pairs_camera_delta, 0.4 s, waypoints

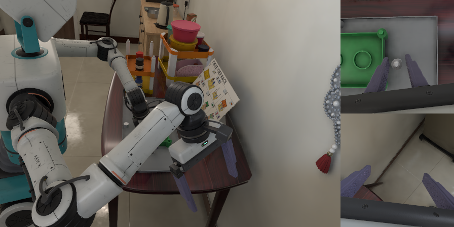R 106 184 659, 30 83 47, -78 50 -38, 128. L -72 128 1164, 22 74 64, 26 58 -77, 40. Base. Camera 1626, 12 -81 -58

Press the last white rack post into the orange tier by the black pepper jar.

R: position x=+0 y=+0 z=+0 | L: position x=+0 y=+0 z=+0 grip=-30 | base forward=+0 left=+0 turn_left=+0.0
